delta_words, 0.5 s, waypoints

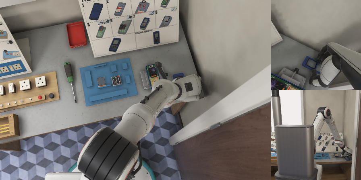R 204 1048 340, -5 97 23, 97 -1 23, 30, tips 23 31 157, 23 103 159, 9 61 103, -14 57 88, -31 56 80. Camera 1054, -1 96 29, 100 1 0

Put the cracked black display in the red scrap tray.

R left 21 up 46 away 9 tipnear 3 tipright 1 close 7t501505498i501495497m500500503r500501506l502499505
